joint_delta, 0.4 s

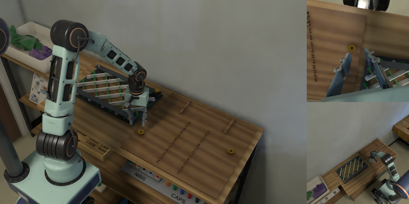R joints -18 26 -27 120 20 38 -45, 439 -29 82, 0 2 -100, -39 92 1, 44. Torso joints 330. Base. Camera -387 -668 1147, 61 41 -67, 55 -83 0

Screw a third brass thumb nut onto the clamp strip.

R532533506504524469414500 B500500500
